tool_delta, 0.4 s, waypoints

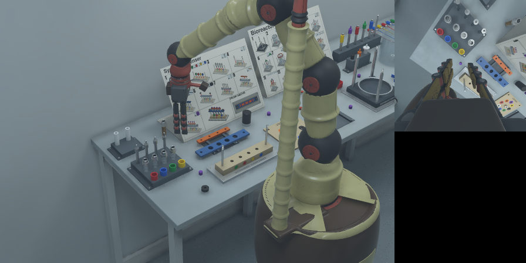R -60 1243 1728, 1 100 0, 15 0 99, 38. Base. Camera 1460, 0 59 81, 100 1 0

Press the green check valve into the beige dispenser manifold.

R521490549500501447497 B500500500
